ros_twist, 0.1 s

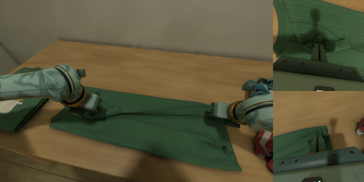R 519 -243 833, 55 0 -83, -1 -100 -1, 4. L 415 239 846, 25 2 -97, 1 -100 -1, 3. Base. Head 12 48. Camera 200 16 1245, 66 14 -74, 21 -98 0

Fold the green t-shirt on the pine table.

right_twist: {linear: {x: -0.039, y: -0.006, z: -0.010}, angular: {x: -0.01, y: 0.07, z: 0.00}}
right_gripper: {position: 0.000}
left_twist: {linear: {x: -0.056, y: -0.004, z: -0.014}, angular: {x: 0.00, y: 0.15, z: 0.00}}
left_gripper: {position: 0.005}
cmd_vel: {linear: {x: 0.000, y: 0.000}, angular: {z: 0.00}}
head: {pan: 0.00, tilt: 0.00}
